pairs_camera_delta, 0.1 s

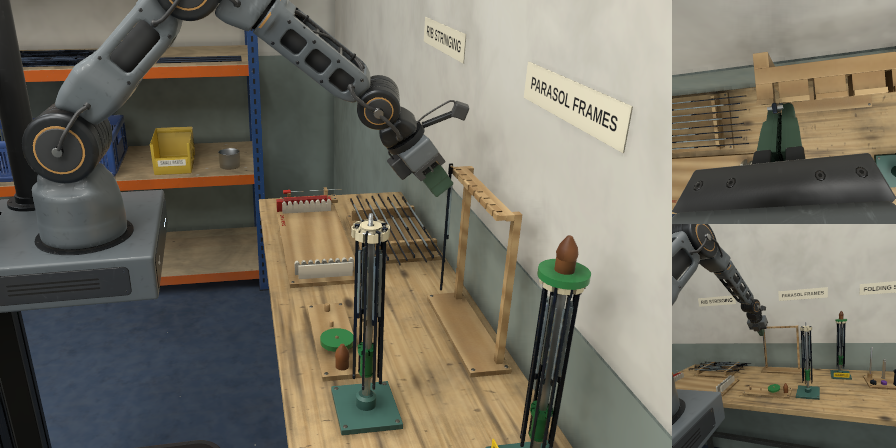R 181 -70 1147, 60 68 42, 21 38 -90, 2. Camera 654, 0 -91 -41

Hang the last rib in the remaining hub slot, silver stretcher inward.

position x=-28 y=-6 z=-13 rotation rx=+0.3 ry=-1.1 rz=+0.0 grip=-2
